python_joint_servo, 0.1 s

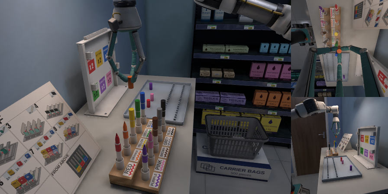R joints 116 14 -88 80 107 -99 100, 643 20 245, 0 0 -100, 85 -53 0, 11, tips 0 -12 198, 9 6 198, -10 6 198. Torso joints 257. Base. Camera 450 578 487, 22 -86 -46, -97 -24 -3
arm.servo_j([2.031, 0.243, -1.542, 1.394, 1.875, -1.736, 1.744])
arm.gripper.move(0.011)
arm.move_thumb(0.000, -0.012, 0.198)
arm.move_index(0.009, 0.006, 0.198)
arm.move_middle(-0.010, 0.006, 0.198)
torso.move(0.257)
base.move(0.000, 0.000, 0.000)

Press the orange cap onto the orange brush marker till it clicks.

arm.servo_j([2.047, 0.087, -1.514, 1.262, 1.882, -1.756, 1.776])
arm.gripper.move(0.012)
arm.move_thumb(0.000, 0.006, 0.191)
arm.move_index(-0.013, -0.010, 0.187)
arm.move_middle(0.012, -0.009, 0.187)
